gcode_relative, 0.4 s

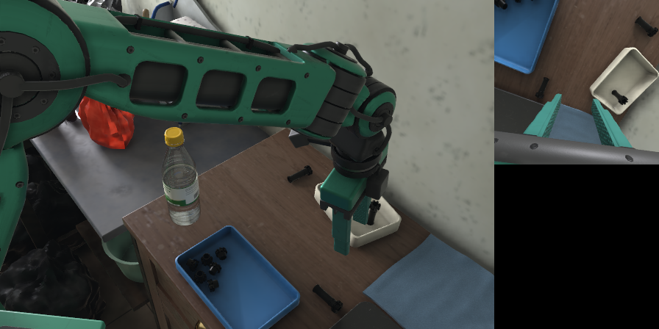R 762 336 101, 12 4 -99, 47 88 9, 60. Camera 636 -154 720, -7 71 -70, 99 10 0

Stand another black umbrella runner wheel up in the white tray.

G91 G1 X-3.5 Y-41.5 Z-3.9 A7.5 B13.5 C-4.0 S59.9
